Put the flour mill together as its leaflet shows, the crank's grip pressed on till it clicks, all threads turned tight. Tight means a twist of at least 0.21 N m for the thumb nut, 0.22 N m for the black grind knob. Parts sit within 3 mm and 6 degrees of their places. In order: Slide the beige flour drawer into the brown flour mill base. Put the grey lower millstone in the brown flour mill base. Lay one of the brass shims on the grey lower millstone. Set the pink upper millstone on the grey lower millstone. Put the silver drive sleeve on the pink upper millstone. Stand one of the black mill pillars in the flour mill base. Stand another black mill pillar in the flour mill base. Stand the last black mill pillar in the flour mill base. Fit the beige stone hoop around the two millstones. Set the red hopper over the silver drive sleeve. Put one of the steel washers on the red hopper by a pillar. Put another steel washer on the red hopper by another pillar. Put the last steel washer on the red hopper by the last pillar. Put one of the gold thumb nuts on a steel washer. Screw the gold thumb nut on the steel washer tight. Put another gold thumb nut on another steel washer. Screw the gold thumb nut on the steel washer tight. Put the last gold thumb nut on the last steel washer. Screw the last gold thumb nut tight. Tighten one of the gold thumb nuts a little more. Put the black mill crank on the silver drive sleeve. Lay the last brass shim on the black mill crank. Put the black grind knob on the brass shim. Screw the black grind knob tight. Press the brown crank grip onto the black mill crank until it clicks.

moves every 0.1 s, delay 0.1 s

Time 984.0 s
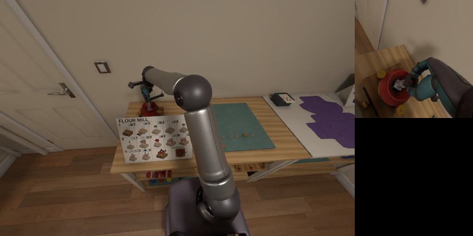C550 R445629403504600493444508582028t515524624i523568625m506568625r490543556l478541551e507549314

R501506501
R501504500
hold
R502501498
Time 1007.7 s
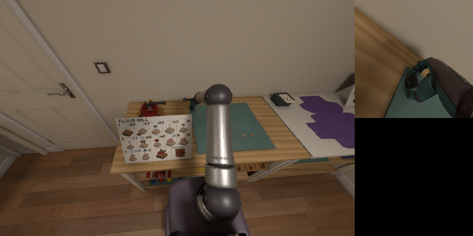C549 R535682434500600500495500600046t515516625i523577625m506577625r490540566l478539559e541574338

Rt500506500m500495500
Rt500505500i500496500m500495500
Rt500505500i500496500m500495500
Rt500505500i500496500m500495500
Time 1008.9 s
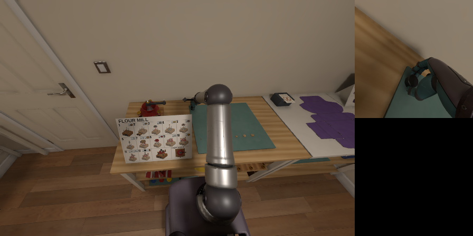C549 R535682434500600500495500600029t515526624i524569625m507569625r490540563l479540557e541574338

R501489499r500500497l500500498
R501491499m499494498r500500497l500500498
R500495499i499494498l500501498
Rt501511497r500501497l500501498
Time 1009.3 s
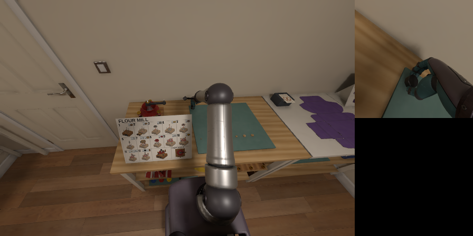C549 R535679434500600500495500600028t515526625i524569625m506569626r490540560l479540555e541572337

R500499499t501512497l500501498
Rm500494498l500501498
Rr499501499
R495493497500498500500t501513497m500493498r499501499l500501499
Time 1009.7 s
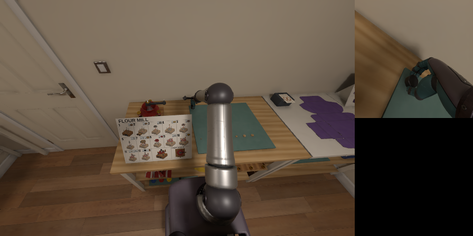C549 R535678434500600500495500600028t515526624i523569625m506569625r490541557l478541552e541572337

R486483493500494500500
R474470489500489500500i500493499r500501499
R464460484500485500500
R458453482500482500500t501514497i499493499
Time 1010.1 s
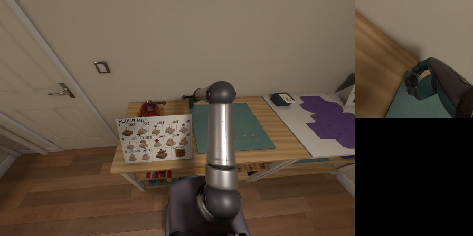C549 R530673432500600500488500599028t515526624i524569625m506569625r490542556l478542551e541569335

R455450481500481500500m500493497
R454449481500480500500
R454449481500480501500
R453449481500480501500
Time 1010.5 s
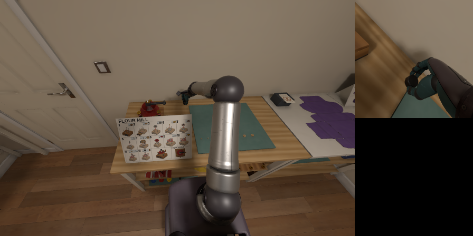C549 R515657427500600501467500594028t515526624i523569625m506569625r490543556l478542551e542560328

R454449481501480501500
R453449480501480500500
R453450480501480500500
R452452480500480500500
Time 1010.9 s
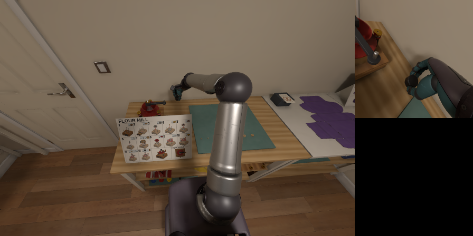C549 R500641421500600501447499585028t515526624i523569625m506569625r490543556l478542551e543553322

R449455479500479501500
R447461478500478501500
R444468477500476501500
R443477476500475500500
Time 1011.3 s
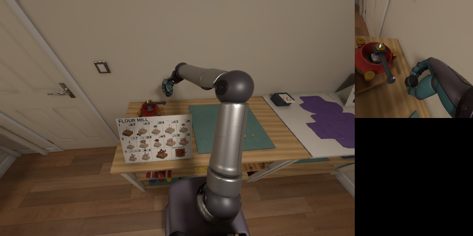C549 R483627414499600502428498570028t515526624i523569625m506568625r490543556l478542551e542550319

R442486476500475500500
R443494476501476500500
R446501477501477501500
R453505480501480501500
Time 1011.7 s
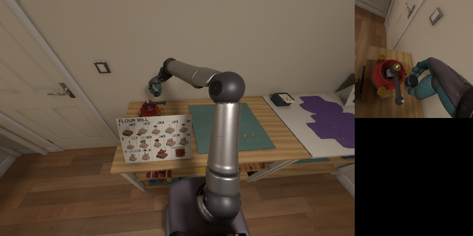C549 R464622407499600502412498547028t515526624i523569625m506568625r490543556l478542551e538553322

R462507483500484501500
R475506488500489501500
R486503493
hold
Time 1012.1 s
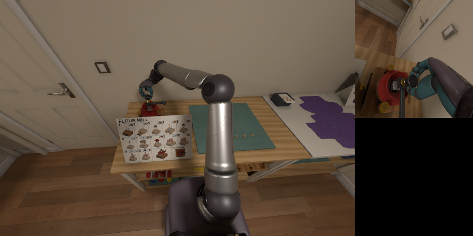C549 R452625402498600502405498531028t515526624i523569625m506568625r490543556l478542551e534557326

hold
hold
Rt500514496i499492498m501494498
hold
hold
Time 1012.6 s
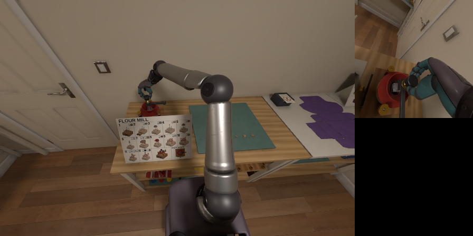C549 R451625401498600502405497530028t515526624i523569625m506569625r490543556l478542551e533558327

R502499499
R503499499
hold
hold
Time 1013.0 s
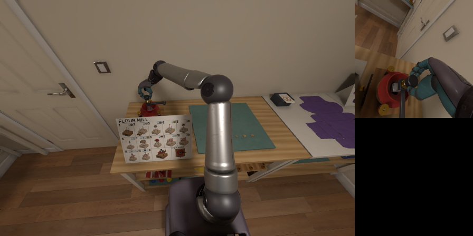C549 R451625402498600502405497530028t514526624i524569625m507569625r490543556l478542551e533558327

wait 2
R501500498t502514497
R500503498499500500500
R500505498498500501500
R500506498
